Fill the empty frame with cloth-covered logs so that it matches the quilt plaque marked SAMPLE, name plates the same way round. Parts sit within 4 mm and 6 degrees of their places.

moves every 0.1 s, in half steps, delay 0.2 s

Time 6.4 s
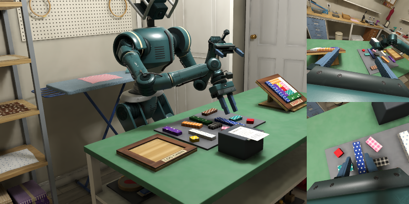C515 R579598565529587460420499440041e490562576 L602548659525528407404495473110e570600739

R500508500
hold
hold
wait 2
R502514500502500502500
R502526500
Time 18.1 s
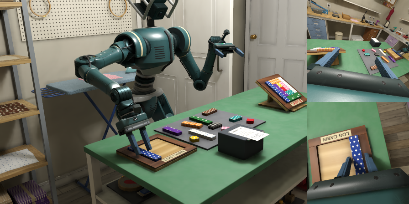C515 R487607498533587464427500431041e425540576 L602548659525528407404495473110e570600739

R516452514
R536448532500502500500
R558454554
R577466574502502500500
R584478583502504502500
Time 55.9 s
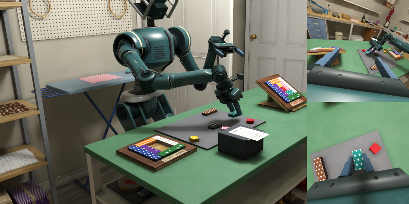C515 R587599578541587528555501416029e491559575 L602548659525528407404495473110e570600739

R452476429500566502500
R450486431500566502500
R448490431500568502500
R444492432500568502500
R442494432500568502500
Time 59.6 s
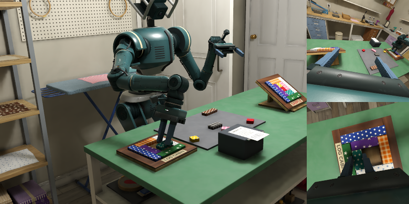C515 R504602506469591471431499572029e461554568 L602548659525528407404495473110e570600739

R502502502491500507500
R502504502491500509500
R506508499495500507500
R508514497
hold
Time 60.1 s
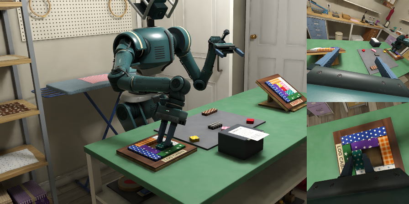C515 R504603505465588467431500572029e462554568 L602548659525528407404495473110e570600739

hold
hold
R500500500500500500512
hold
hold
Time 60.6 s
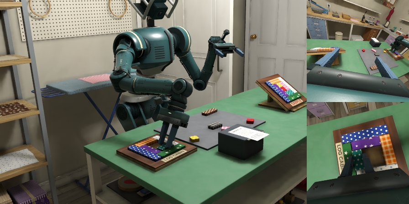C515 R504605505464587466431499572029e464555569 L602548659525528407404495473110e570600739

hold
hold
hold
R500484500
R504468500500498500500
R521454508500484500500
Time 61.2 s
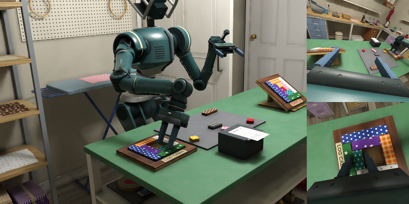C515 R504605505464587466431499572041e464555569 L602548659525528407404495473110e570600739

R540450518500466500500
R561458525500450500500
R576472532500438500500
R583484537498434500500
R583492539498432500500
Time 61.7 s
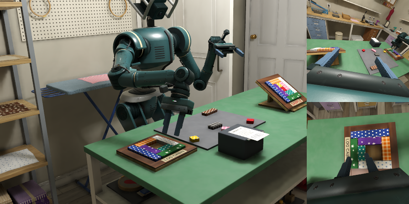C515 R513594508473587459416500555041e462552568 L602548659525528407404495473110e570600739

R583496543500432500500
R584498545502432500500
R582498547500432500500
R580500549500432500500
R578500552500432498500
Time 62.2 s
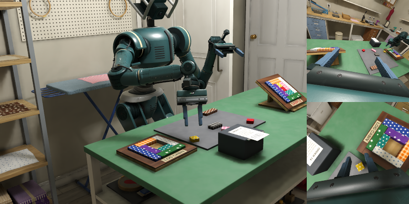C515 R535591519502587450400499495041e462552568 L602548659525528407404495473110e570600739

R579502554500432498500
R577506556500432500500
R575508558500432500500
R573516560500432500500
R569524559500434500500
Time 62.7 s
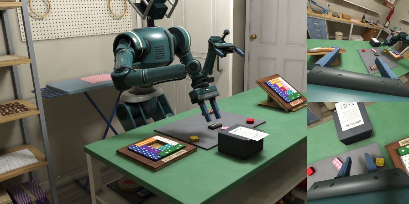C515 R556592533531587461423499437041e466553568 L602548659525528407404495473110e570600739

R558532548500446498500
R540536536500460498500
R520532520500478500500
R507520509500492500500
R500508500
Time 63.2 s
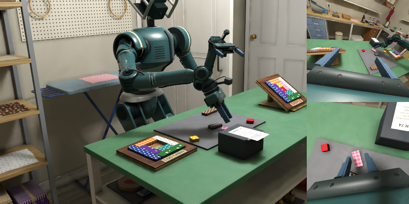C515 R573599546547587482465500406041e473557570 L602548659525528407404495473110e570600739

R500502500
hold
R500500500
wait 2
R498516498502500500500
R498530498
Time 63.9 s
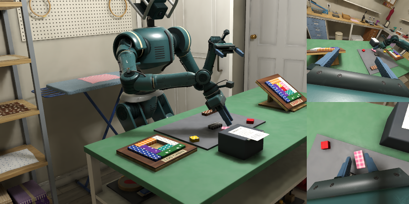C515 R574601547547587484469500405041e474558570 L602548659525528407404495473110e570600739

R500528498
R500516500
R500506500
hold
hold
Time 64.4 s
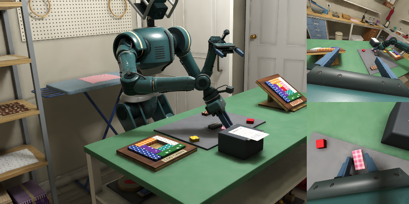C515 R573607547547587485469500405041e474559571 L602548659525528407404495473110e570600739

hold
R500500500500500500460
hold
hold
hold
hold
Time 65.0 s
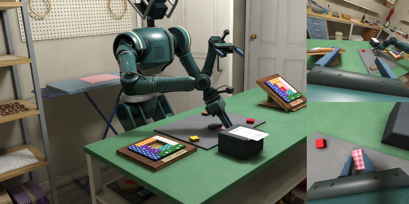C515 R573607547547587485469500405029e473560571 L602548659525528407404495473110e570600739

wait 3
R500484502
R498466500
R485446490500504500500e487472487
R463438478500508502500
R433444461502514502500
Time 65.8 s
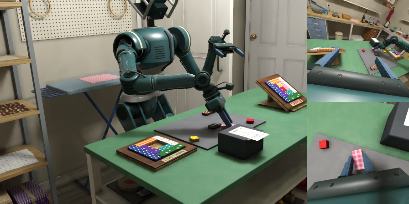C515 R573602547547587485468500405029e473558570 L602548659525528407404495473110e570600739

R407458446502518504500
R391474440502520504500
R387484440502522504500
R383494445502522504500
R384500449502522504500
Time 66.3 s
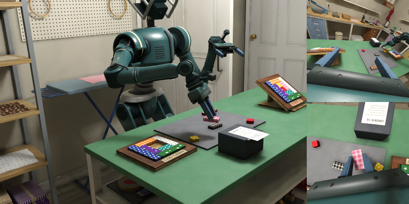C515 R551590534542588479454501411029e458550567 L602548659525528407404495473110e570600739

R382504451502524504500
R380506453503524506500
R382514457502522504500
R385522461502522504500
R408532472502518504500
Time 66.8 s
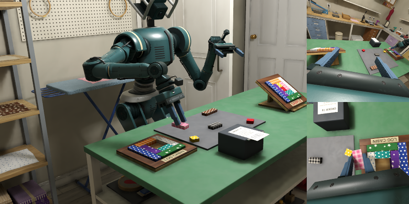C515 R519591521534590473436501423029e435543571 L602548659525528407404495473110e570600739

R438538483500512502500
R469532491500506502500
R487520495
hold
hold
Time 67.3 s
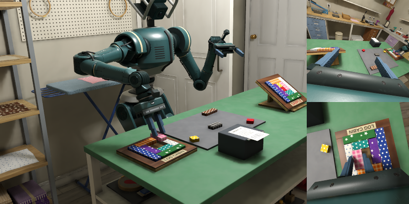C515 R501599516529591470428500431029e424536576 L602548659525528407404495473110e570600739

hold
R500500500
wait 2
R500508500
R500516498
R500516498
R500512498
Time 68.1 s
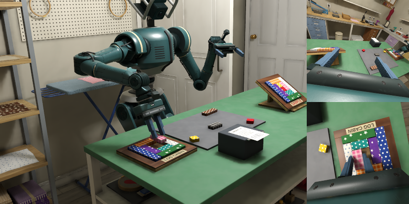C515 R501601516529591470428500431029e424537576 L602548659525528407404495473110e570600739

R502506498
R506504495
R504500496498500498500
R502500500493500495500
R498502502491500491500
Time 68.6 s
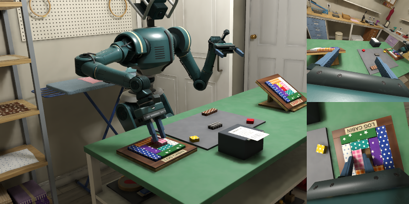C515 R501603515529591470428500431029e426538575 L602548659525528407404495473110e570600739

R498504502491500491500
R501508506493500493500
R503512508
R503510506
hold
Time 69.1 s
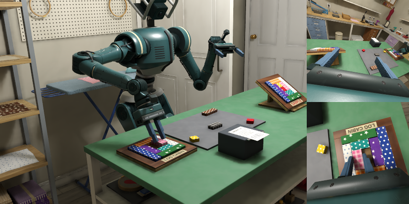C515 R501604516534587464428500431029e423536577 L602548659525528407404495473110e570600739

hold
hold
R502500502500500500512
hold
hold
R500500498
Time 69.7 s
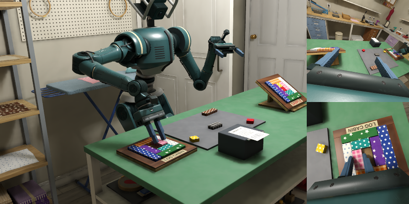C515 R501605516534587464428500431033e423536577 L602548659525528407404495473110e570600739

hold
hold
hold
R498484500
R502468502
R527454509500496500500
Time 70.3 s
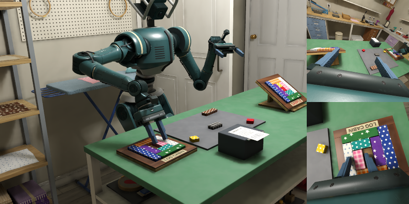C515 R502605516534587464428500431041e423536577 L602548659525528407404495473110e570600739

R556450518500492500500
R590460528500490500500
R613472538500488500500
R622484547500486500500e577542471
R622488551500484500500
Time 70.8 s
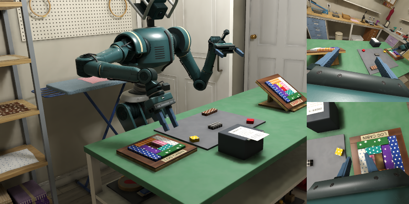C515 R516594521537586466432500427041e427539574 L602548659525528407404495473110e570600739

R623492553500484500500
R621498557500486500500
R620500561500486498500
R618500561500486498500
R616500565500486498500
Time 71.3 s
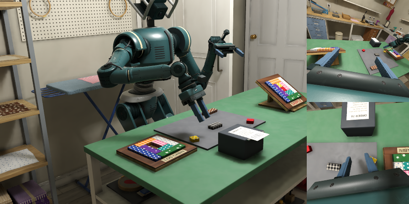C515 R549592535541587471443500418041e451550568 L602548659525528407404495473110e570600739

R612504568500486500500
R611506572500486500500
R609508574500486498500
R607516578500486498500
R601524577500486498500
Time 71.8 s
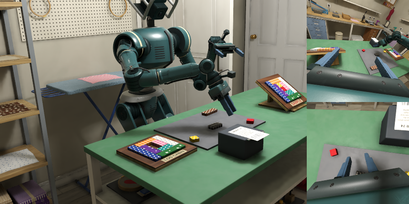C515 R580593553545587477454500411041e478555570 L602548659525528407404495473110e570600739

R579532561500488498500
R555534544498492498500
R527530523
R511520509
hold
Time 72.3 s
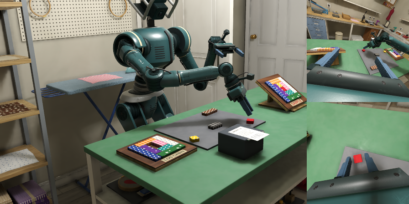C515 R601600569547586481463500407041e499558578 L602548659525528407404495473110e570600739

hold
hold
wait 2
R498516498
R498530498500502500500
R500528498
